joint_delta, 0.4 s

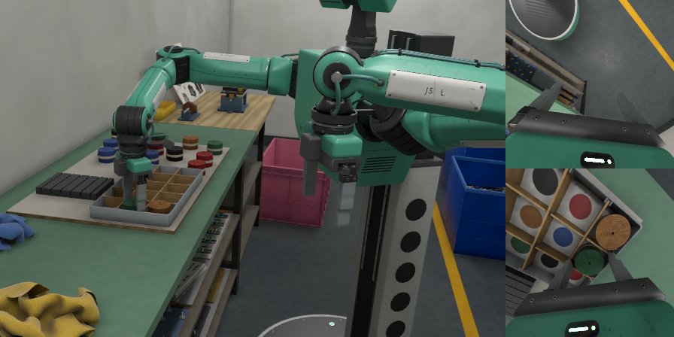R joints 93 27 -104 94 -88 77 -131, 599 -87 58, 0 0 -100, -31 95 0, 70. L joints 32 108 -16 126 112 -94 30, 357 467 268, 0 0 -100, 0 100 0, 110. Torso joints 572. Base. Camera 726 1153 594, -32 -89 -34, -95 32 5

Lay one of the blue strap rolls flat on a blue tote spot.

R516519509517512516500500 L500500500501500500501500 B500500500
